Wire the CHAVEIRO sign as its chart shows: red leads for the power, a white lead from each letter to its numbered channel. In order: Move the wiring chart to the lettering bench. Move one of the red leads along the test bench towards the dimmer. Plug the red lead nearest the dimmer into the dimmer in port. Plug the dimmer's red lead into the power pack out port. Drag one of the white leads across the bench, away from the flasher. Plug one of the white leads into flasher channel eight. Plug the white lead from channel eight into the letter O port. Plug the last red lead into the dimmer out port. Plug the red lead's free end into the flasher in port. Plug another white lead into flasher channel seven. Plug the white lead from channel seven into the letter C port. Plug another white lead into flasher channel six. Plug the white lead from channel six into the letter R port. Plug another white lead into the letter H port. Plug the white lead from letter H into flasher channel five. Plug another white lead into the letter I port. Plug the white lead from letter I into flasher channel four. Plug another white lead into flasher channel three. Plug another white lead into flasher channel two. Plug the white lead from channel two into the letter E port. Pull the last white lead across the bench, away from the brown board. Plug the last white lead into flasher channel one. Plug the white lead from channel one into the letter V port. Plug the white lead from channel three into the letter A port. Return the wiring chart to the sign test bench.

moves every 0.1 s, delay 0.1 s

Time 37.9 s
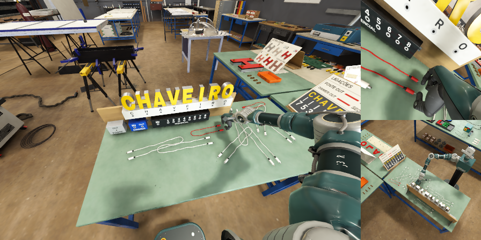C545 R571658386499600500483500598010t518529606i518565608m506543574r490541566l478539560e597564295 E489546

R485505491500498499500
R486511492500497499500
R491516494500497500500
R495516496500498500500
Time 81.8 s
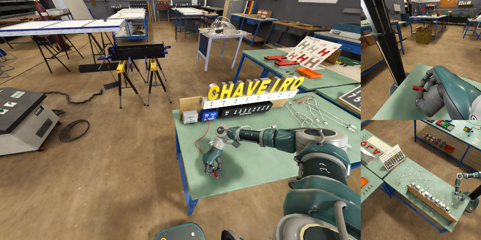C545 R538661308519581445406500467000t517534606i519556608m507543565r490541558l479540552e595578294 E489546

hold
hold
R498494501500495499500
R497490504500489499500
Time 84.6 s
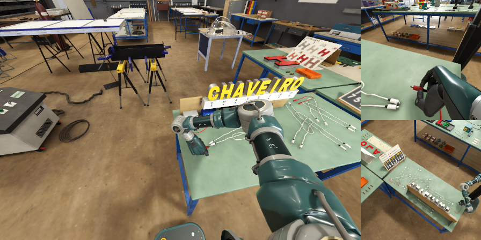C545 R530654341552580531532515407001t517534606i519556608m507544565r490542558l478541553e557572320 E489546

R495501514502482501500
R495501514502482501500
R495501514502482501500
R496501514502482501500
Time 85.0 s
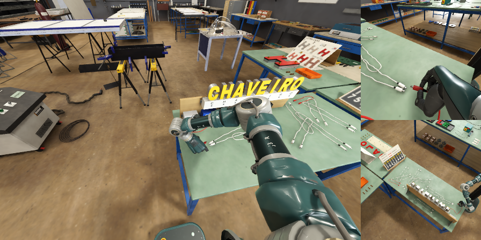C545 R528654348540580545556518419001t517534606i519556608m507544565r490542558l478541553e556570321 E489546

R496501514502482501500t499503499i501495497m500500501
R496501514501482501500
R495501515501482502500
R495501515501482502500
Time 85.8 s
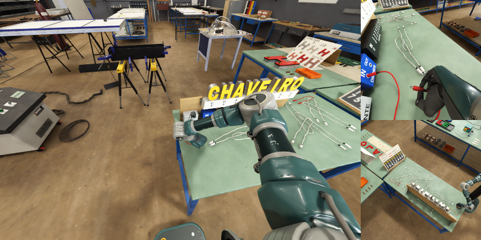C545 R524656363507579561589524460001t516534606i519556608m507544565r490542558l478541553e558566321 E489546

R495502517501482502500
R495501517501482502500e512502496
R496501518501482502500t500504498m500500499e514504495
R496501518500482502500
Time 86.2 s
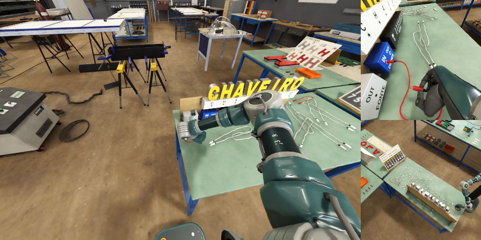C545 R521657371488578561595526486001t516534606i519556608m507544565r490542558l478541553e562565320 E489546

R495501519500483502500i501494497r500500499l500500499
R494501520500484502500t501505498m500501499
R495500522500488501500m500501499r500501498
R495500521500493501500i502494496l500501499
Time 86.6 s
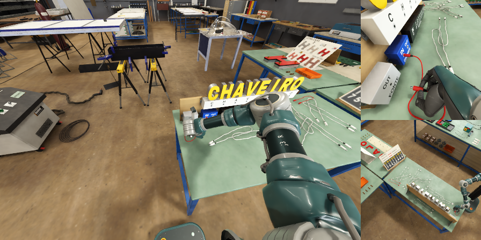C545 R519658379470578556595529510001t516534606i519556608m507544564r490542557l478541552e565565318 E489546

R496500513t500504498i501494496m500500499
R498499504501499500500t500503498i501496497
Rt500503499m500499501r500499501l501499501
hold
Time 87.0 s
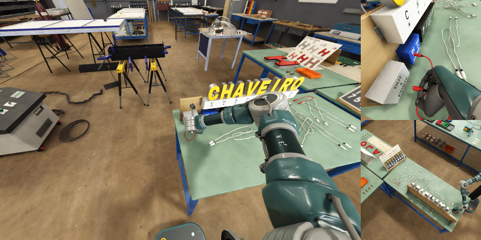C546 R518658386466577554594530517001t516534606i519556608m507545563r490543556l478542551e564565318 E489546

hold
hold
R498499504497503499500
R497499508493505499500
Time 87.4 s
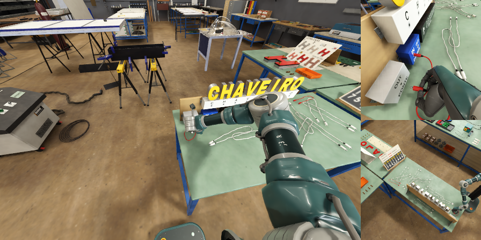C545 R518658386466577554594530517001t516534606i519556608m507544564r490542557l478541552e564565319 E489546

R495498511493505499500
R496499511494505499500
R497499507496503499500
hold
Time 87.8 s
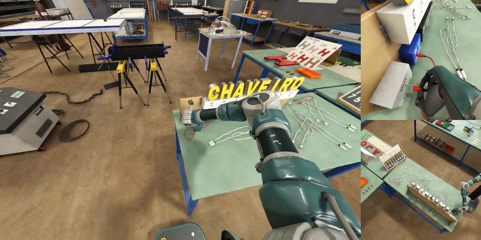C545 R517658390471582549595529507001t516534606i519556608m507544564r490542557l478541552e559566320 E489546

hold
hold
hold
hold
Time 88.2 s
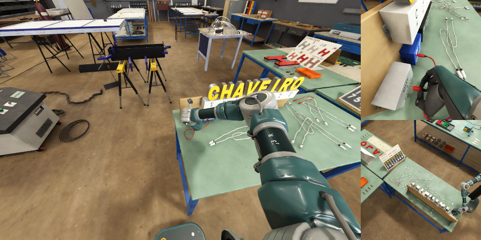C545 R517658391472583548595529506001t516534606i519556608m507544564r490542557l478541552e557566321 E489546

R500498499
R500498500
R499498502
R498499504
R498499504
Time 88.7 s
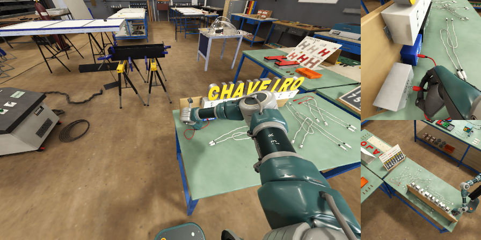C545 R517657392472583548595529506001t516534606i519556608m507544564r490542557l478541552e557566321 E489546

R498499503
R499499501
hold
R499499500t501503498m500500501
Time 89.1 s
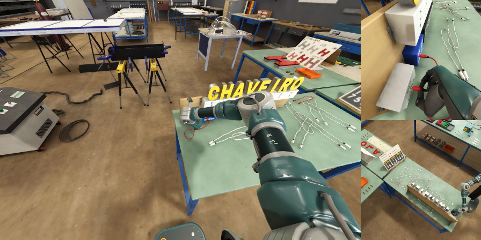C545 R516657393472583548595529506001t516534606i519556608m507544564r490542557l478541552e556566321 E489546

Rl500500501
Rt502504498i501495498
Rt502505498i501494497m500500499l500501500
R498499499498503500500t502509496i501490495l501500500
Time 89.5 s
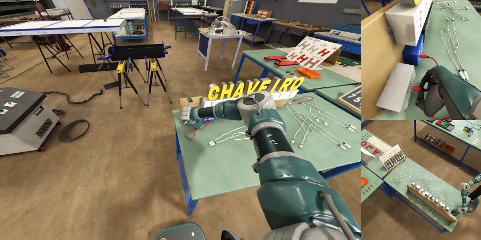C545 R516657394472583548595529506001t516535606i519556608m507544565r490542557l478541553e556566321 E489546

R497498499496505499500t503516492i503485491
R497498501496505499500t503517491i503484490l500500499
R498498503t503519489i504482488m500501499r500501499
R499498504t504520487i505480485
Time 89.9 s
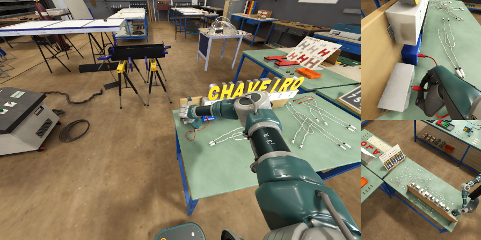C545 R516657394475585546596529499000t516535606i519556609m507544564r490542557l478541552e554567322 E489546

R499498505t504521486i504479484r500501499
Ri505479484m500500499
Ri505478484
R499499503t505521487r500500499
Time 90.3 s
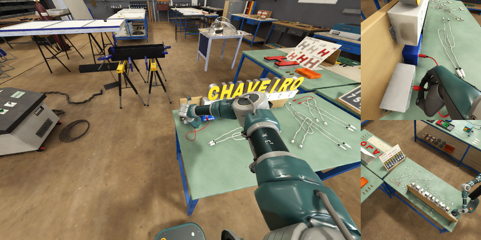C545 R516657395475586545596528499000t516536606i518556609m507545563r490543556l478541551e553567323 E489546

hold
hold
R499499504
R500499506
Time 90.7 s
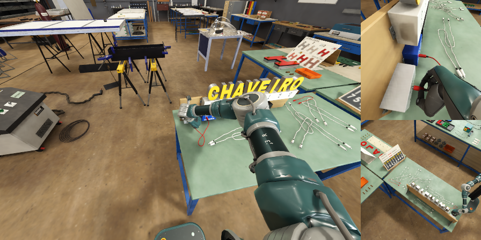C545 R515657395475586545596528499000t515536606i518556609m507545563r490543556l478541551e552567323 E489546

R500498507
R500498508
R499499509
R499499509
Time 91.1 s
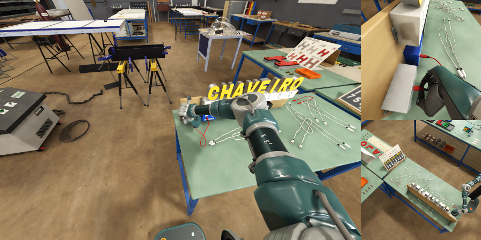C545 R516657397475586545596529499000t515536606i518557609m507545563r490543556l478541551e552567323 E489546

hold
hold
R499498504
R499498502
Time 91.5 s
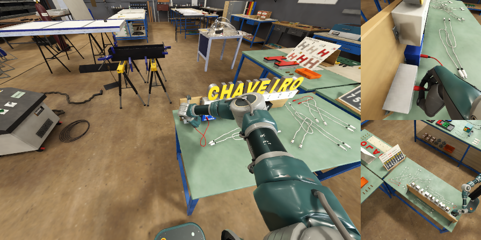C545 R515657397475586545596528499000t514536605i518557610m507545563r490543556l478541551e551568323 E489546

R500499499
R500499497t505517491i504482488
Rt501506497i501493496
Rt499500500i500501500
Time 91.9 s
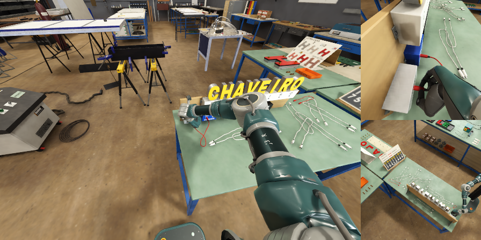C545 R516657396475585546596529499000t515536606i518557610m507545563r490543556l478541551e552567322 E489546

R499499498t499499500
R499499498t500498500i500502500
Rt500497501i500502500
Rt500494500i499507499m500499502r500499501l500499501
Rt501494501i499509498m500499506r500499502l501499504
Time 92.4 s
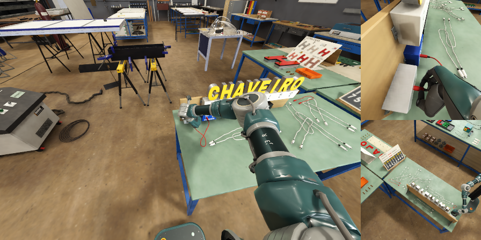C546 R516657395475585546596529499003t514534606i518559610m507545563r490543556l478541551e552567322 E489546

Rt502497500i499506499m500498507r500498506l500499503
Rt503499500i500502499m500499507r500499504l501499506
Ri500499500m499500506r500498504l500500503
Rr500498503l500500503
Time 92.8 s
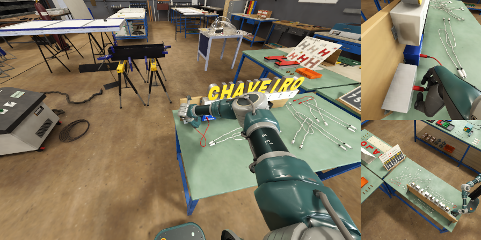C545 R516657395475585546596529499010t516529606i517566608m507543570r490541561l478540555e552567322 E489546

R500499498r500499503l500500502
Rm500500501
R500497496r500500502
R501488489r500500502e508489499
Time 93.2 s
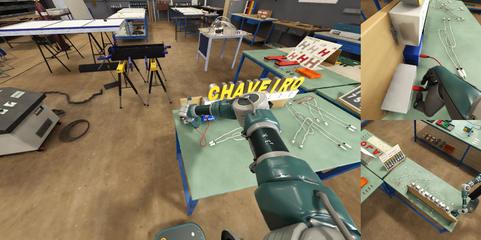C546 R516657395475585546596529499010t517529606i517566608m506543573r490539564l478540559e553567322 E489546

R504477480e516481498
R504472473r500501501l501499501e522477495
R503472468
R502473466
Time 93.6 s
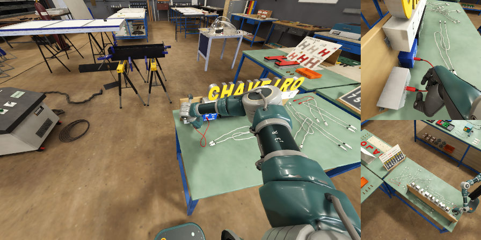C546 R517649388475585546596529499010t517529606i517566608m506543574r490539566l478540559e559560321 E489546

R502474464
R502476463
R503478462
R503481462
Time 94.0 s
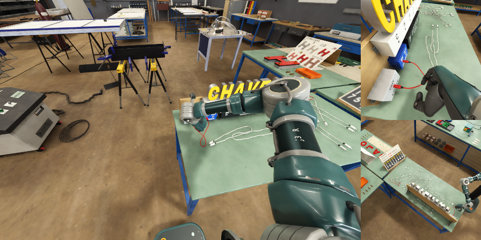C545 R518638373475585546596529499010t517529606i517566608m506543574r490540566l479539560e569552317 E489546

R503485466
R502491479
R500497492
hold
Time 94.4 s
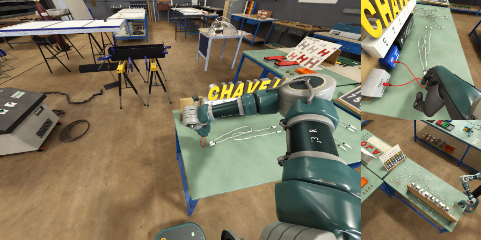C545 R519632360475585546596529499010t517529606i517566608m506543574r490540566l479539560e575549313 E489546

hold
hold
B500498500
B500493500
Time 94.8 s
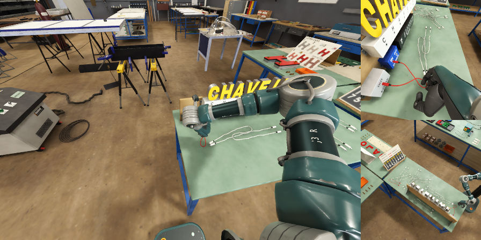C545 R519632360475585546596529499010t517529606i517566608m506543574r490540566l479539560e575549313 E489546

B500487500
B500482500
B500477500
B500472500
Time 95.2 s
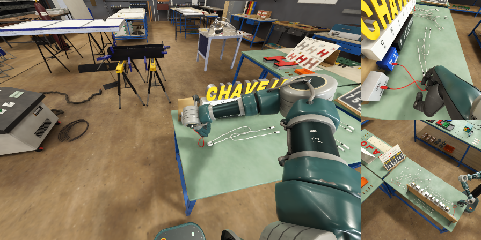C545 R520632360475585546596529499010t517529606i517566608m506543574r490540566l479539560e576549313 E489546

B499468500
B499464499
B500461499
B500457500
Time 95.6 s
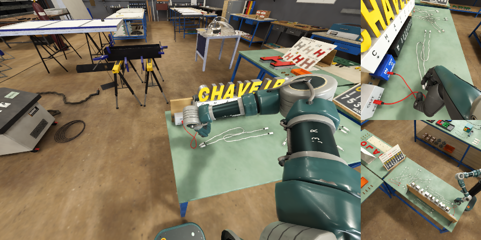C545 R520632360475585546596529499010t517529606i517566608m506543574r490540566l479539560e575549313 E489546

B500454500
R499499499 B500451500
B500449499
B500448500
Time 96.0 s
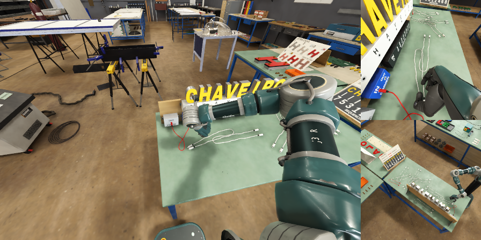C545 R519632360475585546596529499010t517529606i517566608m506543574r490540566l479539560e575549313 E489546

B500447500
B500447500
B499446499
B499447499
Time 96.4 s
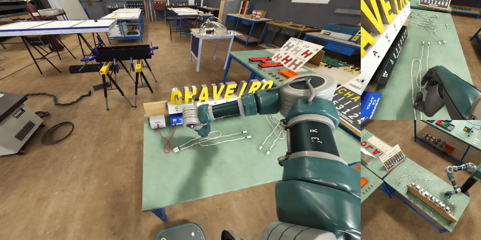C545 R519632360475585546596529499010t517529606i517566608m506543574r490540566l479539560e575549313 E489546

B500447500
B500449500
B500451500
B500454499
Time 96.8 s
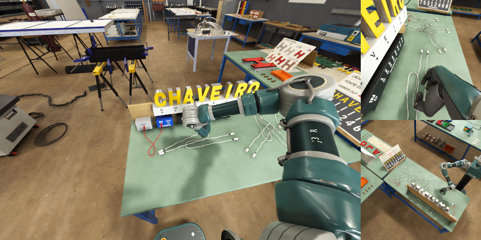C545 R519632360475585546596529499010t517529606i517566608m506543574r490540566l479539560e574549313 E489546

B500457499
B499460500
B499463500
B500467500
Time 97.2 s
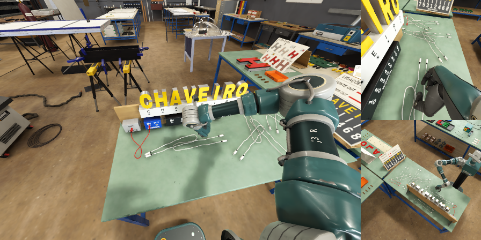C545 R519632360475585546596529499010t517529606i517566608m506543574r490540566l479539560e574549313 E489546

B500472500
B500477500
B500481500
B500486500
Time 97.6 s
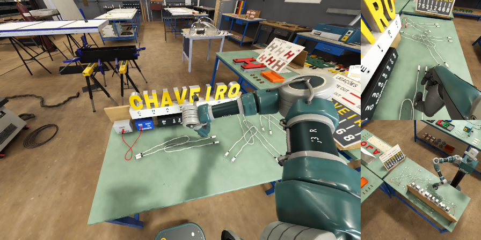C545 R519632360475585546596529499010t517529606i517566608m506543574r490540566l479539560e574549313 E489546

B500492500
hold
hold
hold
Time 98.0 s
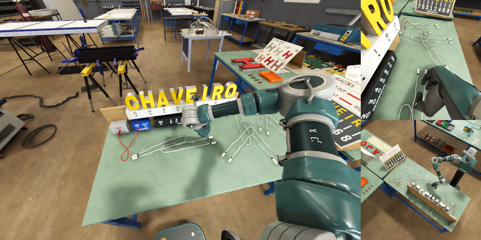C545 R519632360475585546596529499010t517529606i517566608m506543574r490540566l479539560e574549313 E489546

hold
hold
hold
hold
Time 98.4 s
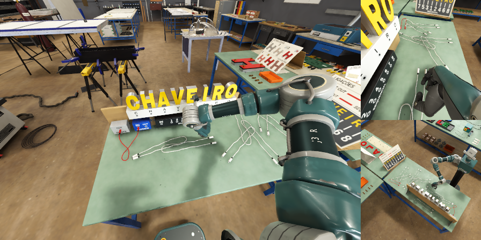C545 R519632360475585546596529499010t517529606i517566608m506543574r490540566l479539560e575549313 E489546

hold
hold
R499500499500501501500
R498500501500503502500
R497500503501507505500
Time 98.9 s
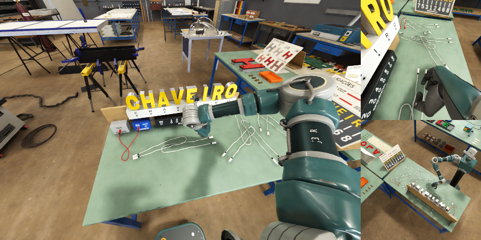C545 R519632360475585546595530498010t517529606i517566608m506543574r490540566l479539560e575549313 E489546

R495501506501511508500e502511500
R495502508501515510500e505516499
R496503510501518513500e506517498
R496503512502522515500e505519498
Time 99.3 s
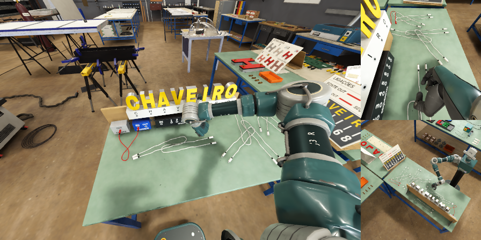C545 R517633364473581552589542481010t517529606i517566608m506543574r490540566l479539560e575553313 E489546

R498504514501526517500
R501505515500530518500
R505505516499534520500e508527494
R510507516498538521500e511532491
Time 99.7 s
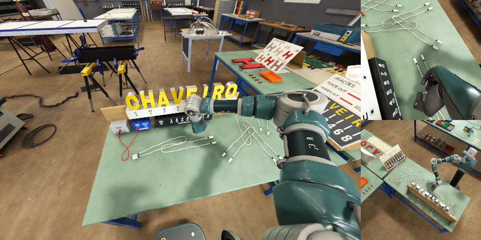C545 R518634371477574564561562450010t517529606i517566608m506543574r490540566l479539560e577559312 E489546

R517510516496542521500e510531490
R521510515495545521500e509530489
R527512513494547521500e511529486
R534514512493550521500e512525485
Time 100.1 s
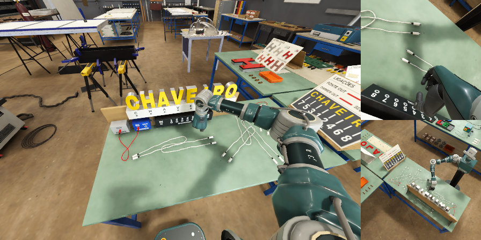C545 R526639378497574567497567426010t517529606i517566608m506543574r490540566l479539560e581573308 E489546

R540516509491551521500e512525484
R545517506489552520500e512525481
R549518502488553520500e513522480
R553518498487553519500e513521479
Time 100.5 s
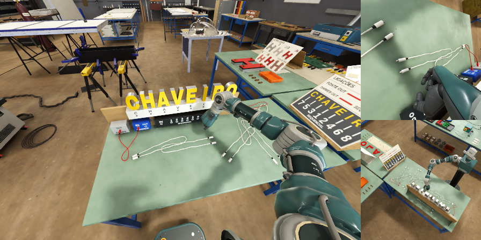C545 R546647381519586548426545449010t517529606i517566608m506543574r490540566l479539560e586584301 E489546

R555518495486552519500e512519478
R557517491486551518500e512517478
R558515489487549517500e512514478
R557513486487547517500e511511479
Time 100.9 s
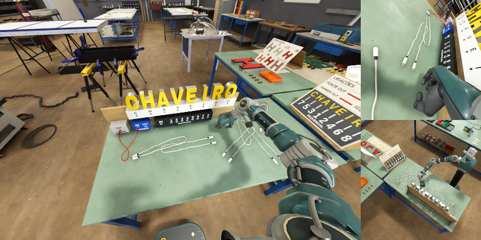C545 R570656377516598513402515514010t517529606i517566608m506543574r490540566l479539560e591591291 E489546

R555511485488545517500e510509480
R553509483489541516500e509508482
R551507482490537514500e508506484
R547505482491534513500e507504486
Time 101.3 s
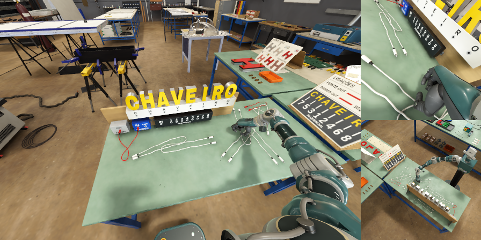C545 R593661369491599492429500571010t517529606i517566608m506543574r490540566l479539560e596596282 E489546

R541503483493530512500e506503487
R536502484494526510500e505502490
R530501486495522509500e504501493
R524500488497517507500e502501495
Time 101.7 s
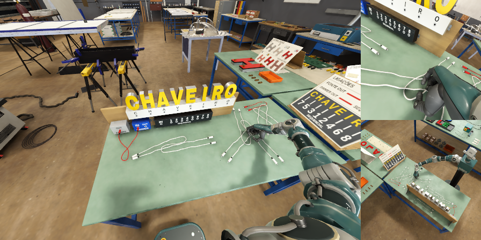C545 R610663362470595490466499594010t517529606i517566608m506543574r490540566l479539560e599597275 E489546

R517499490498512505500e501501497
R510499493498507503500
R504499496499503501500
hold
